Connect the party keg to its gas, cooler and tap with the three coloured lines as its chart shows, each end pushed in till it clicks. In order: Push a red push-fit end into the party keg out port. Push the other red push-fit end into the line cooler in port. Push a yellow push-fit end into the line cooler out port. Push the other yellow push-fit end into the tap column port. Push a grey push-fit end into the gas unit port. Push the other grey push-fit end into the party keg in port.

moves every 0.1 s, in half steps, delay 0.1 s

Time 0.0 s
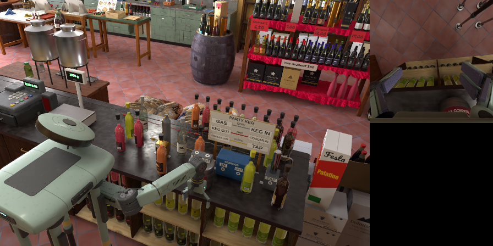C532 R524791516502600491413506550120e447746476

hold
E510500
E535500
E569499
E596499
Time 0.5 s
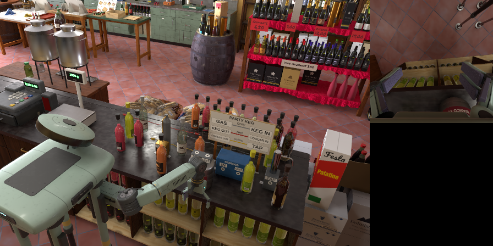C532 R524791516502600491413506550120e447746476

E609499
E599499
E569500
hold
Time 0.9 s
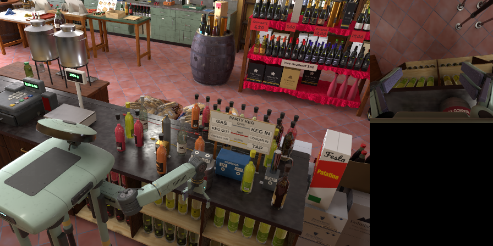C532 R524791516502600491413506550120e447746476

hold
hold
hold
hold
hold
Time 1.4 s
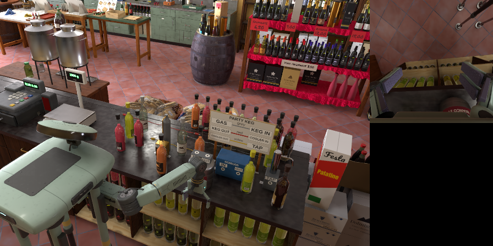C532 R524791516502600491413506550120e447746476

R496494512501494497460e503510497
R489486527503486497460e501508496
R480472552504470492460e497500497
R477462572504454488460
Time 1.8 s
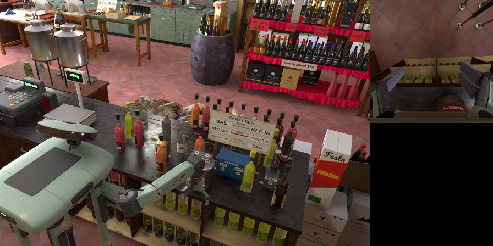C532 R523789520505600493410507544113e447747475

R473454592505442483460
R472454601505436483460
R470452606502432482460e518506515
R472452606500432481460e524508521
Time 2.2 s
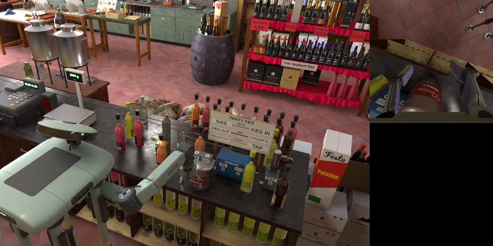C532 R517779539518598500402518503078e447745476

R474454605498432482461
R473456603495434480500
R473456603493434481500
R473454603491434480500
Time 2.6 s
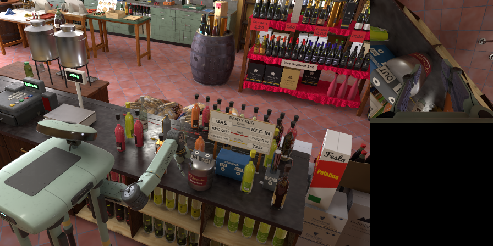C532 R511770561530595509416530456042e452745481

R473454607489434481500e545504560
R471456604487436481500e548508568
R472458606485436482500
R473458603485438482500e531488576
